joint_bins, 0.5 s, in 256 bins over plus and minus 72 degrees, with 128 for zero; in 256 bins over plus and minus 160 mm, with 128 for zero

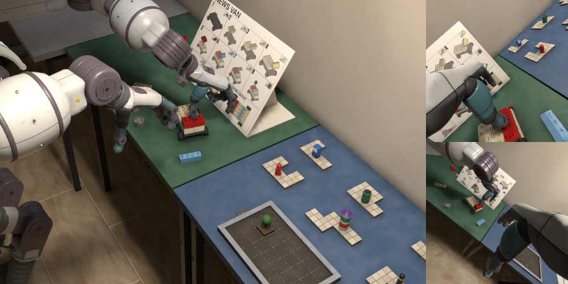R joints 104 140 -58 138 112 -53 4, 341 -531 247, 0 0 -100, 100 0 0, 119, tips 21 -14 152, 30 130 154, 6 130 155. L joints 127 -12 -91 82 56 -78 75, 654 -430 90, 0 1 -100, -92 39 1, 62, tips 20 -1 153, 21 -113 155, 9 -54 93. Torso joints 286. Camera -180 -1359 1103, 49 55 -67, 75 -66 2

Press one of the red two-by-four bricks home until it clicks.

128 128 128 128 128 128 128 255 128 128 128 128 128 128 128 128 128 127 128 127 126 127 129 128 107 129 126 129 128 128 128 128 128 128 128
